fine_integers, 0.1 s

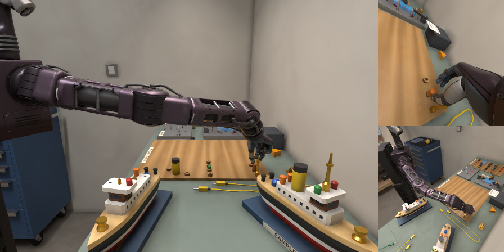R 510 -606 56, 6 3 -100, 98 -18 6, 24, tips 13 21 105, 20 57 106, 6 57 105, -8 34 55, -18 33 49. Base. Camera -177 -845 357, 77 58 -26, 60 -80 -1
51031,-60638,5647,23946,20011,986,2369,1270,2108,10467,2033,5746,10569,552,5728,10507,-809,3362,5523,-1822,3282,4944,0,0,0

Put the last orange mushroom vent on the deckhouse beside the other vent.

50935,-60686,4389,23948,20013,985,2418,1283,2084,10466,2031,5755,10568,549,5738,10505,-815,3441,5482,-1779,3322,4863,-1,5,0
